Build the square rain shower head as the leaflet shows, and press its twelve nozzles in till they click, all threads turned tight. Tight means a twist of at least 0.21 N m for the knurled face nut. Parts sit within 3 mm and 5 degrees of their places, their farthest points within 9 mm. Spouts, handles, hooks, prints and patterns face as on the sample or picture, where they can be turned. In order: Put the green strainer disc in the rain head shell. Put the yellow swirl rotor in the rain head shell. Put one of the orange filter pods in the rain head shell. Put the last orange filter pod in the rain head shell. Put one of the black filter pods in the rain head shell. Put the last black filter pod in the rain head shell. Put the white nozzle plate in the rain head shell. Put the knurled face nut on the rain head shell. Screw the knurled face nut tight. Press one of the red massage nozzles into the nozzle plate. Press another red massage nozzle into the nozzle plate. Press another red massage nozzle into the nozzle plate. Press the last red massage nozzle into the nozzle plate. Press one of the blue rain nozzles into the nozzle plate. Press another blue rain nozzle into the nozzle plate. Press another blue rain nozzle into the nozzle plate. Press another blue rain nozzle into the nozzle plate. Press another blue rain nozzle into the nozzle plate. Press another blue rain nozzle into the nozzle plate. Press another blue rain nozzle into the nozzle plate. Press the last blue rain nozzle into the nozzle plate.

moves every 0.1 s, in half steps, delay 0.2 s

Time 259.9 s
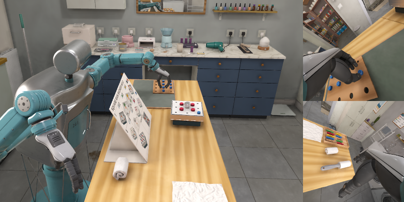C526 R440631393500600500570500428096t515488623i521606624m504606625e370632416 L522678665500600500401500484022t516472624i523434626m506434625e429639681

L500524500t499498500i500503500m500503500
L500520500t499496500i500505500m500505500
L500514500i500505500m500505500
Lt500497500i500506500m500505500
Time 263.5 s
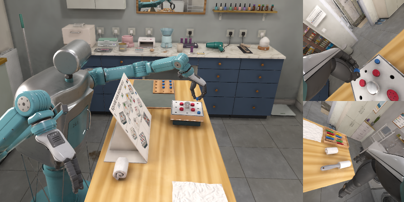C526 R440631393500600500570500428096t515488623i521606624m504606625e370632416 L565658576500600500400500509010t515467624i524442625m506441625e486633621

L500516500
L500506500
hold
hold
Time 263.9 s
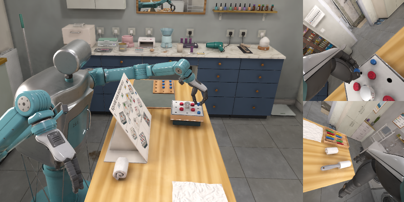C526 R440631393500600500570500428096t515488623i521606624m504606625e370632416 L566664574500600500400500509010t515467624i524442625m506441625e487636620

L501510502t501488496i499506498
L501518502t501486496i499507498m500506498
L501522502
L500518500
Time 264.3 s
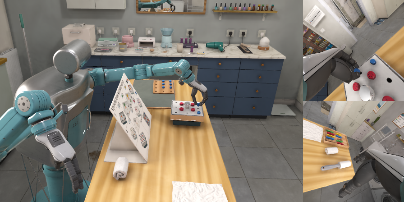C526 R440631393500600500570500428096t515488623i521606624m504606625e370632416 L566665574500600500400500509010t515467624i524442625m506441625e487637621

L500510500i498508497m499507497
hold
hold
L500508500t502480492i497510496m500510495
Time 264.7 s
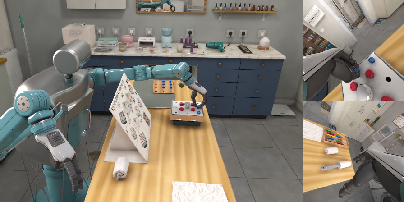C526 R440631393500600500570500428096t515488623i521606624m504606625e370632416 L566668574500600500400500509009t515466624i524442626m507441625e486639621

L500512500t503476491i497512496m500511495
L499520503t503476490i497513495m499512495
L499528503500502500500
L500536504501516502500
